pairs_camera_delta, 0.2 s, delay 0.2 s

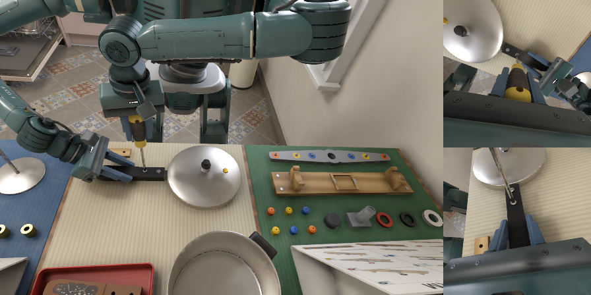R -245 62 655, 68 43 59, 8 76 -64, 33. L -182 -32 551, -13 65 75, -95 14 -29, 31. Base. Camera 584, 13 -65 -75

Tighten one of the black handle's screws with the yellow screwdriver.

R: position x=+0 y=+1 z=+1 rotation rx=-0.1 ry=-0.1 rz=+0.1 grip=-33 | L: position x=+0 y=+3 z=+3 rotation rx=-5.7 ry=+27.0 rz=+31.1 grip=-31 | base forward=+0 left=+0 turn_left=+0.0
